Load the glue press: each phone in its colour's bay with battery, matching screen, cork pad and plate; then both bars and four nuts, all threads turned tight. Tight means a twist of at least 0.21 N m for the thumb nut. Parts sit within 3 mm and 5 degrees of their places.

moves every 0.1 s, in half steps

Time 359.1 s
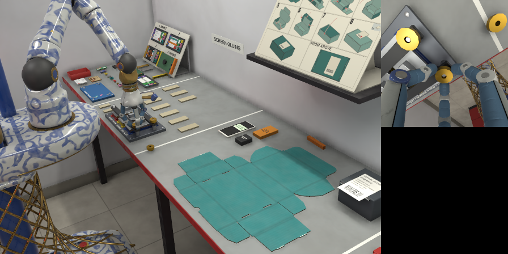C528 R432685617499600501437500423028t500477647i519510646m481511647e385560636

Rt500496500i503502500m497501500
Ri503502500m497502500
hold
R500500500500480500500
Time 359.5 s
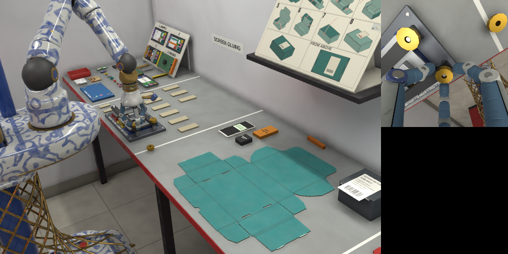C528 R432685617499600500439500421035t500474647i522512646m478512647e385560636

R500500500500436500500i501501500m499501500
R499498498500400500500
R499498498500386500500e514482480
R500500500499384498500
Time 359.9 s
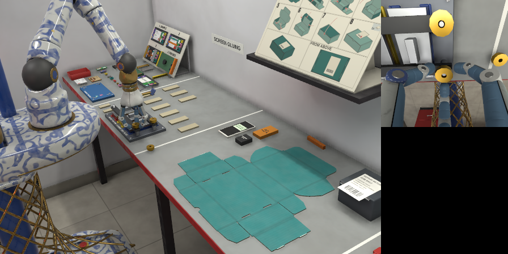C528 R432685617499600500508500400036t500474647i523513646m477513647e388556633

R501500502499384498500
R500500500500384500500e521482475
R500500500500384500500
R502500499500384500500
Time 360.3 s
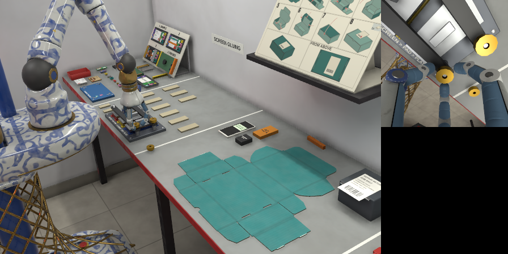C528 R432685617500600500582500443036t500474647i523513646m477513647e393552627

R501498497500384500500
R500498500500384500500e521484471
R500500500500384500500
R500500500500384500500
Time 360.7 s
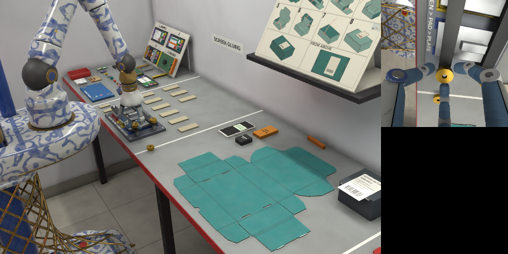C528 R432685617500600500596499528036t500474647i523513646m477513647e398549620

R499500498500384500500
R500498500500384500500
R500500500499384498500
R500500500499384498500
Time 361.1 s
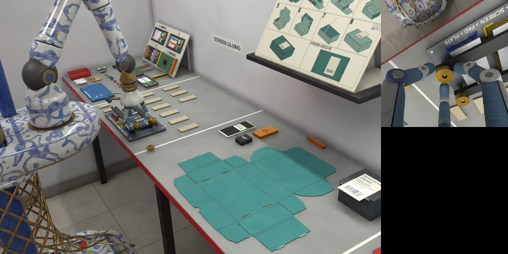C528 R432685617501600501549499587036t500474647i523513646m477513647e404546612

R500500500498386501500
R500500500498386501500e516498479
R500500500500384500500
R499498498500384500500
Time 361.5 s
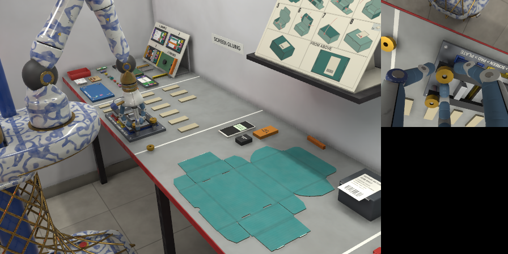C528 R432685617500600501453499588036t500474647i523513646m477513647e408545606

R501498497500384500500
R500500500500386500500
R501500502500386500500e512500485
R500500500500386500500t500505500i496498500m504497500
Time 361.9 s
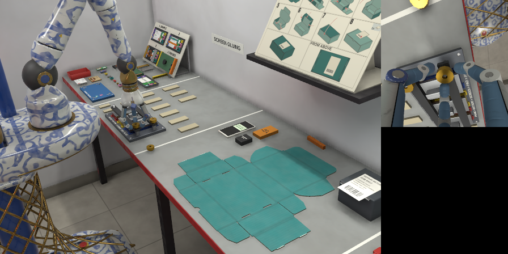C528 R432685617499600501402499521036t500474647i523513646m477513647e412545601

R500500500499384498500m505497500
R500500500499402498500t500506500i496498500
R500500500500448500500t500505500i496498500m505497500
Rt500501499i498499500m502499499
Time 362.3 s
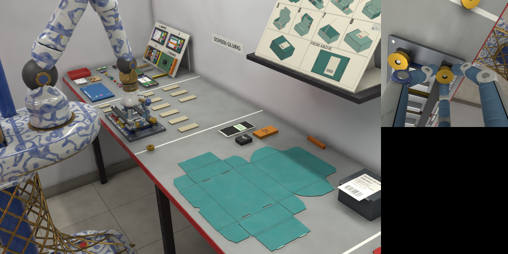C528 R432685617499600500406500465026t500480647i519511647m481510647e414545598

Rt500503498i496498498m506497497
Rt500506497i493496496m510495495
R499500498500520500500i494496497m509496496
R499498498500564500500
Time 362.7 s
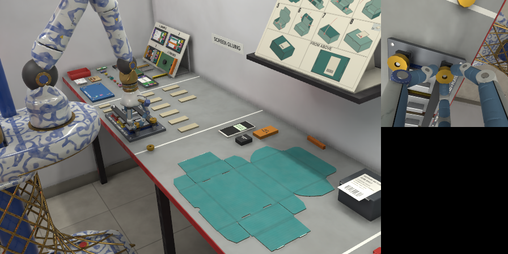C528 R432685617499600501403500477024t500480646i518509646m482510646e414545598

R499498498500602500500
R499498498500616500500t500507497i492497497m510494495
R499498498500616500500t500508497i491497496
R500498500500616500500m511493495
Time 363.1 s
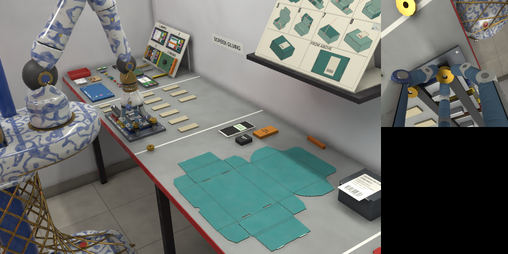C528 R432686617500600501419500559024t500480646i518510646m482510646e411545602

R500498500500616500500i491496496
R500498500500614500500
R500498500500614500500e480502526
R500498500502614499500
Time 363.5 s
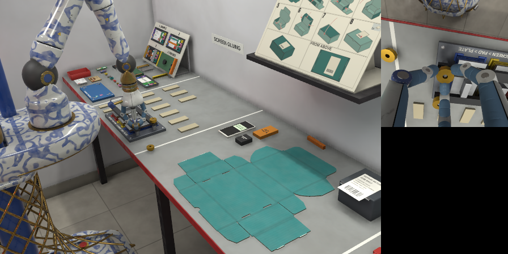C528 R432686617501600500494500600024t500480646i518510646m483510646e408546607

R498498501502614499500e477504530
R500498500500616500500
R500500500500614500500
R500498500500614500500
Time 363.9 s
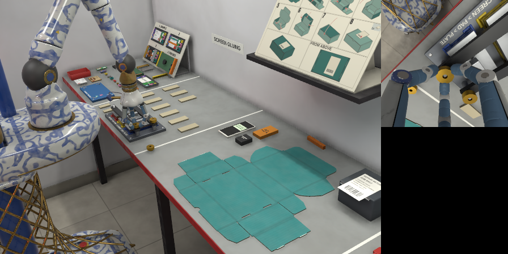C528 R432686616501600500574500568024t500480646i518510646m483510646e403547614

R500498500500616500500
R500500500500614500500i489497496m509493495
R500498500500614500500e472514534
R500498500500616500500
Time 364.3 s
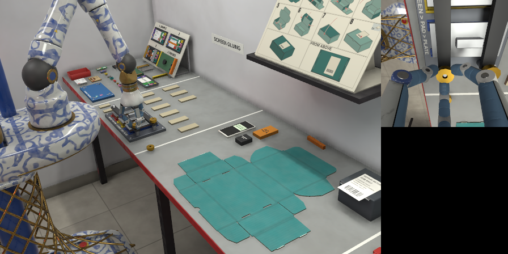C528 R432686617500600499599500486024t500480646i518510646m483509646e397550622

R502498499500616500500e472518534
R501500497500616500500
R499500498499616498500
R499498498499616498500
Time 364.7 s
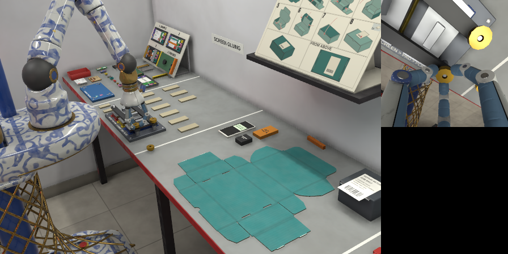C528 R432686617500600499552500415023t500480646i517510646m483509646e391554629

R499498498500616500500e478520527
R499500498500616500500
R499500498500614500500t500505498i494498497m506497497
R499498498500616500500t500501500i499500500m501500500e482520521
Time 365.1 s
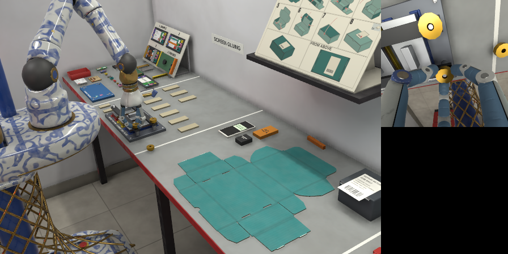C528 R432686617499600500467500405024t500480647i517510646m482509647e387558634

R499498498500598500500t500499500i501500500m499500500
R499500498500554500500t500499500i501501500m499501500
Rt500498500i502502500m498501500
Rt500498500i502502500m498501500
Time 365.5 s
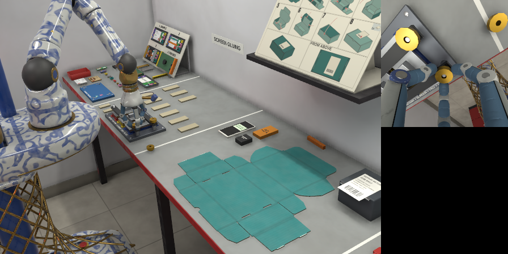C528 R432686617499600501437500422029t500477647i519511646m480510647e386560636

Rt500496499i503502500m497502500
Rt500497499
R500498500500494500500i502501500m497502500
R500498500500458500500
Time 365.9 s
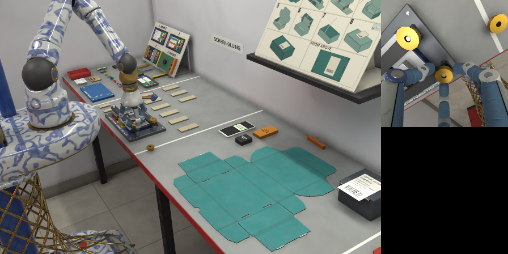C528 R432686617499600500442500419035t500474646i522512646m477512647e386560636

R500500500500416500500i501501500e509490488
R500500500500396500500
R500500500499392498500
R500498500499390498500e516482479
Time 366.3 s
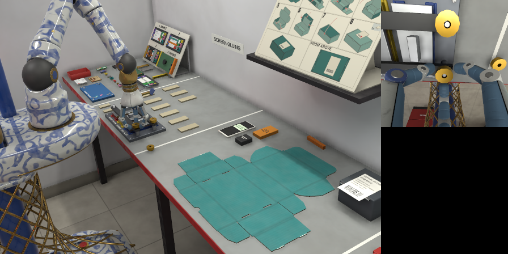C528 R432686617500600500516500401037t500474646i523513646m477513647e388556632

R500498500500390500500
R500500500500392500500
R502500499500392500500
R499500498500390500500e519486476
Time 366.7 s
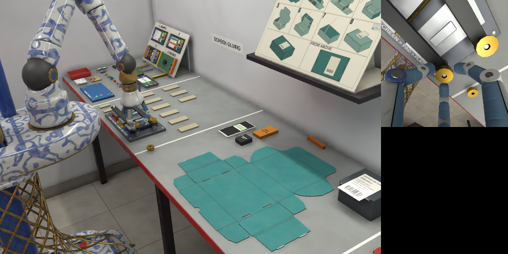C528 R432686617500600500584500446037t500474646i523513646m477513647e393552627

R500500500500392500500
R500500500500392500500
R500498500500392500500
R500498500500392500500
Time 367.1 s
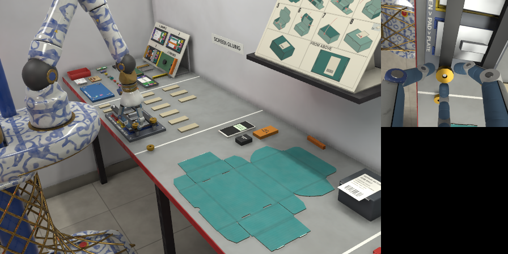C528 R432686617501600500597499525037t500474646i523513646m477513647e398549620

R500500500500392500500
R500500500500390500500
R499500498499392498500
R500500500499394498500e517494477
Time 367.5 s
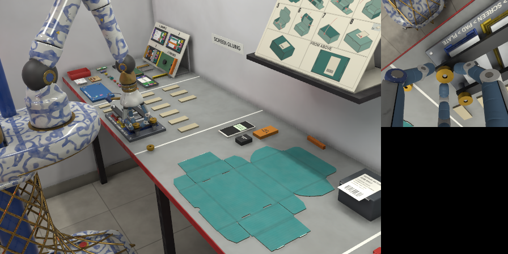C528 R432686617501600501547499588037t500474646i523513646m477513647e404546612

R500500500498392501500
R500500500498390501500
R501498497500392500500
R499498498500392500500
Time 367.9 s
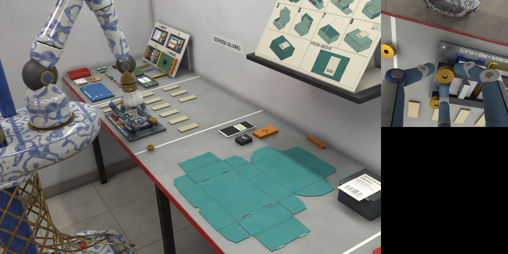C528 R432685616500600501466499594037t500474646i523513646m477513647e408546607

R500500500500394500500t500501500i499499500m503499499
R501500502500392500500t500507500i496498500m505498499
R500500500500398500500t500509501m505498500
R500500500500436500500t500504500i496498500m504498500
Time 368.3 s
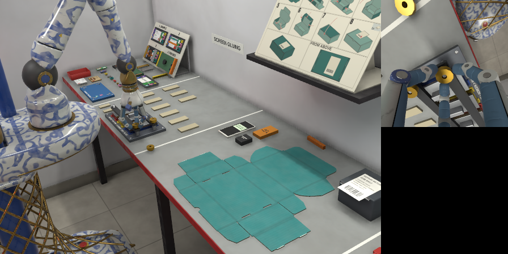C528 R432686617499600501410499544028t500480647i520512646m480511647e411545602

R500500500500476500500t500499500i496498500m504498500
Ri496498500m500501500
Rt500501500i500499500m501500500
R501500497500506500500t500509497i492495496m510495496
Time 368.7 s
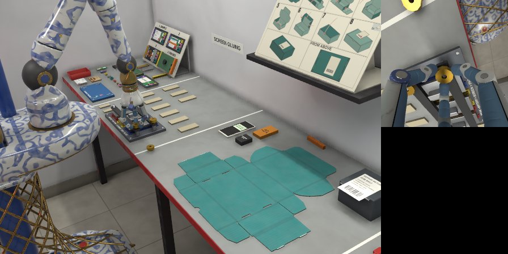C528 R432686617499600501408499540027t500479647i518510647m480511647e412545601

R502500499500542500500t500515494i485491491m518490491e488500515
R500500500500584500500t500512495i486492493m516491492
R500498500500604500500t500512495i484491492m517489491
R500498500500610500500t500513494i482491490m517489490
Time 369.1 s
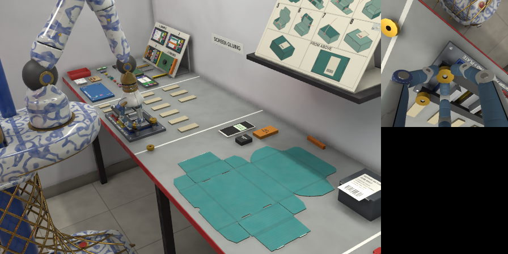C528 R432686617500600501449499586023t500481646i518509646m483511646e409546605

R500498500500608500500t500515493i480490489m519487489
R500498500498608501500t500516492i478489487m520487487
R500498500498608501500i479490488m519487488
R500498500500608500500t500515492
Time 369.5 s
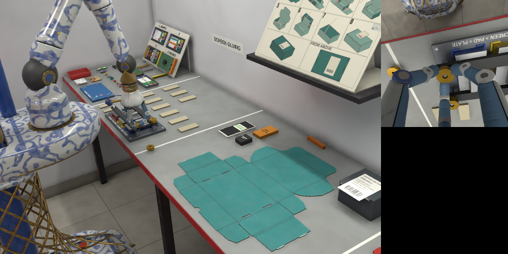C528 R432686617500600500529500596022t500482646i518509646m483510646e405546611

R500498500500608500500t500515493m518488489e475506532
R500498500500608500500
R500498500500606500500
R500498500500606500500e472512534
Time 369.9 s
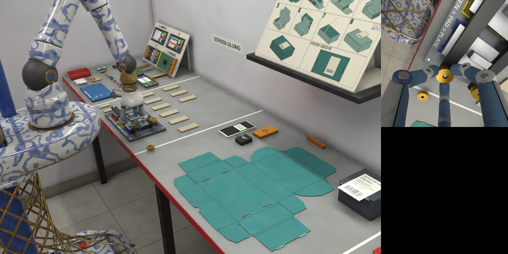C528 R432686617500600500590501544023t500481646i518509646m483510646e400548618

R500498500500608500500
R500498500500608500500
R502498499500606500500i480491489
R502498499500606500500e474518533
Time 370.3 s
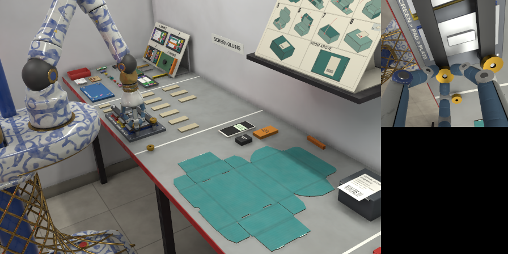C528 R432686617499600500593501464023t500481646i518508646m483510646e395551624

R502498499498608501500
R502498499498610501500i479493489m517488490
R502498499500608500500
R501498497499604498500
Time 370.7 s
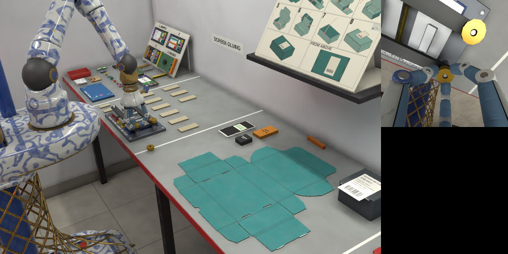C528 R432686617498600501537501407023t500481646i519507646m485512646e391555631

R501498497497568499500i478495489m515486490
R501498496498524501500
R499498496500506500500t501514493i478501490m512482490
Rt501514493i478502491m512481490
